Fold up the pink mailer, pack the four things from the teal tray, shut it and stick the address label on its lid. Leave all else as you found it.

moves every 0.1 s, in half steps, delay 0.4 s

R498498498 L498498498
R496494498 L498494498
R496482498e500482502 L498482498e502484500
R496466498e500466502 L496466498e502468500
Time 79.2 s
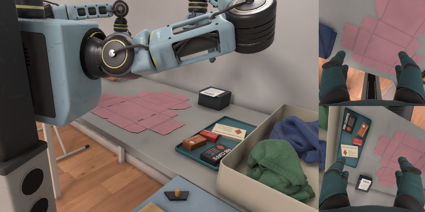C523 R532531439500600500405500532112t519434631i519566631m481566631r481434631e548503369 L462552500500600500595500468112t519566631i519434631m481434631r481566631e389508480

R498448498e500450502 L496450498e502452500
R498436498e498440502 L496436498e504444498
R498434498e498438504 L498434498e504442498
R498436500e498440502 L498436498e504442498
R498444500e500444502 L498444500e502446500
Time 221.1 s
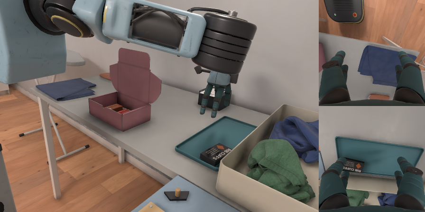C523 R557570424498600500559501581112t519436631i519564631m481564631r481436631e531512352 L381561499500600502414499551112t519566631i519433631m481433631r481566631e310502468

hold
hold
hold
R498500500
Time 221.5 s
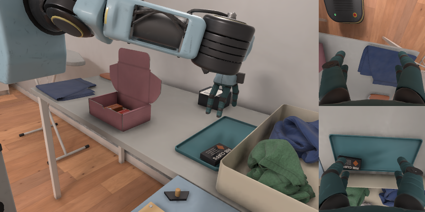C523 R559570424500600500561500579112t519436631i519564631m481564631r481436631e531512353 L381561499500600502414499551112t519566631i519433631m481433631r481566631e310502468

hold
hold
R498498500
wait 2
B499502495
B495507481
B491514463
B488519450
B487520448
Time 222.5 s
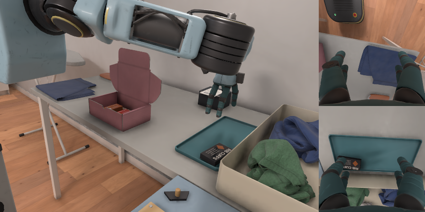C523 R559570424500600500561500579112t519436631i519564631m481564631r481436631e530512352 L381561499500600502414499551112t519566631i519433631m481433631r481566631e310502469

B489517457
B493510474
hold
hold
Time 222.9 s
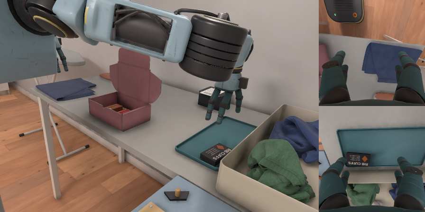C523 R555570405500600500570500571112t519436631i519564631m481564631r481436631e517512336 L388561500500600502421499561112t519566631i519433631m481433631r481566631e314502480

hold
hold
hold
hold
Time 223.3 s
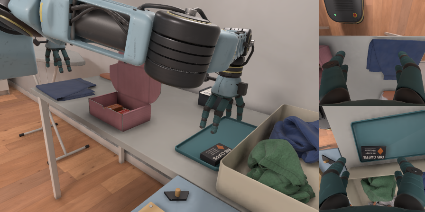C523 R552570396500600500575500566112t519436631i519564631m481564631r481436631e512513331 L391561501500600501425499566112t519566631i519433631m481433631r481566631e316502484

hold
hold
R498534500i500501500m500501500
R496566502
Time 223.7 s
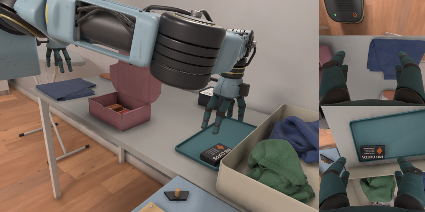C523 R552570395500600500575500566112t519436631i519564631m481564631r481436631e512512330 L391561501500600502425499566112t519566631i519433631m481433631r481566631e316502484

R496588504
R496588506
R498578502
R498568500
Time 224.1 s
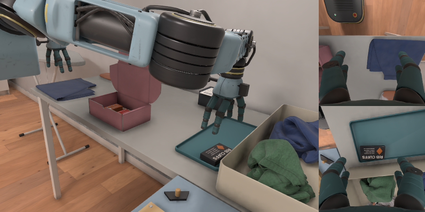C523 R552573396500600500575500566112t519436631i519564631m481564631r481436631e512514331 L391561501500600502425499566112t519566631i519433631m481433631r481566631e316502484

R498558500
R498550498
R498532498
hold
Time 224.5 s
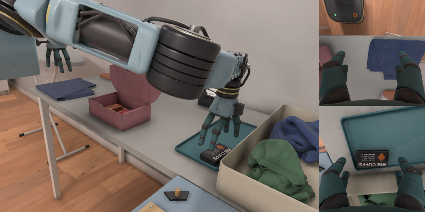C523 R552587397500600500575501566112t519436631i519565631m481565631r481436631e511519334 L391561501500600502425499566112t519566631i519433631m481433631r481566631e316502484

hold
Rt500506500i500495500m500494500r500505500
hold
Rt500506500i500495500r500505500
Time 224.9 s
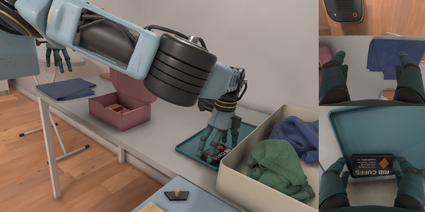C523 R552595397500600500575500566112t519436631i519565631m481565631r481436631e511521335 L391561501500600502425499566112t519566631i519433631m481433631r481566631e316502484

Rt500505500i500495500m500495500r500504500
Rt500506500i500495500m500495500r500504500
Rt500505500i500495500m500495500r500504500
Rt500500501i500501500m500500501r500504500
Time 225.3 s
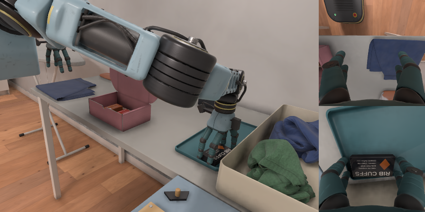C523 R552595396500600500575500566103t519441631i519561631m481560631r481440631e511521335 L391561501500600502425499566112t519566631i519433631m481433631r481566631e316502484

Rt500503501i500497501m500496501r500502501
Rt500507501i500491502m500490502r500507501
Rt500511501i500484502m500483502r500512502
Rt500511501i500483502m500483502r500514502
